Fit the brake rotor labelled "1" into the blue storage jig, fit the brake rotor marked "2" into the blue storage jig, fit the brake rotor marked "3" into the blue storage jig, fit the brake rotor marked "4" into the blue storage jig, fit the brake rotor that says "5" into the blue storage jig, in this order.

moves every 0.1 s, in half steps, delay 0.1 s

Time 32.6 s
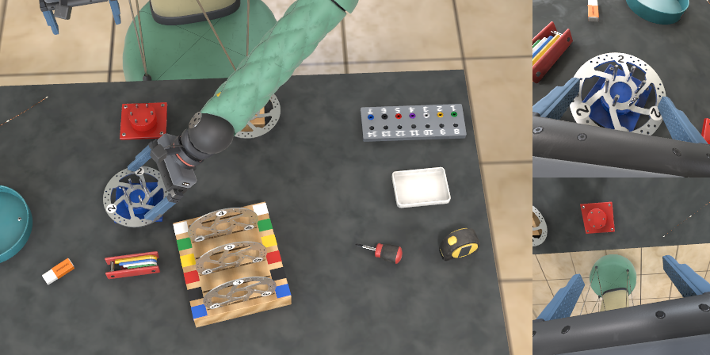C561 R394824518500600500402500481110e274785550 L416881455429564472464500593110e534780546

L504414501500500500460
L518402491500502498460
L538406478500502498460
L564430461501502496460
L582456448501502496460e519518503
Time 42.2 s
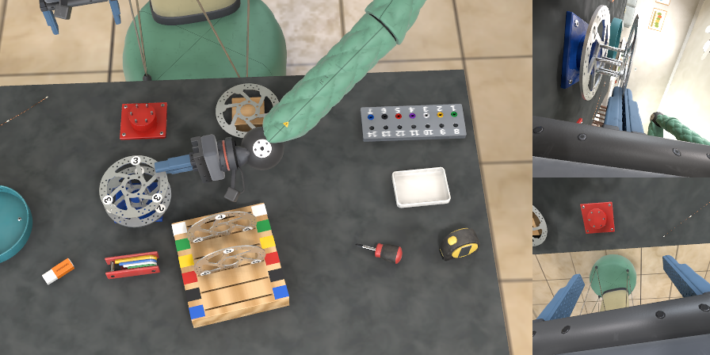C561 R394824518500600500402500481110e274785550 L425872464402508483492400499002e561822559

L502508501
L502508501
L502508501
L502506501
hold
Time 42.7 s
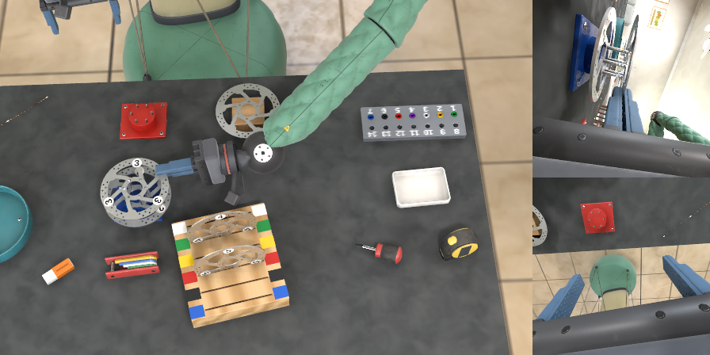C561 R394824518500600500402500481110e274785550 L425875464402507484493400498002e560824559

hold
L502504501
L502508501
L500512502
L500510502500500500512
hold
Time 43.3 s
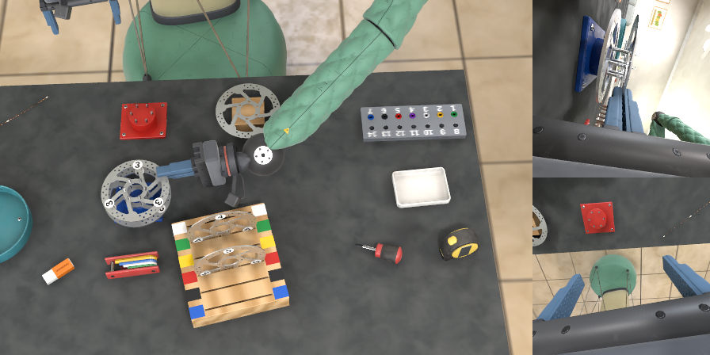C561 R394824518500600500402500481110e274785550 L425876464402507484493400499002e560826559

hold
hold
L503496503
L516496506
L529494509
